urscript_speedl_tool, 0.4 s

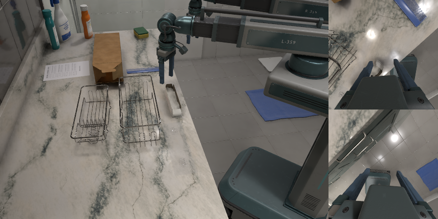R 159 631 1402, 0 100 0, 58 0 81, 80. L 13 631 1007, 0 100 -1, 54 0 84, 62. Camera 689, 0 63 78, 100 -1 0

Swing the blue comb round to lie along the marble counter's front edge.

speedl(in_tool([0.000, 0.000, 0.000, 0.00, 0.00, 0.00]), a=5) # right
rq_move(0) # right
speedl(in_tool([0.108, 0.118, 0.000, 0.00, 0.00, -0.69]), a=5) # left
rq_move(59) # left
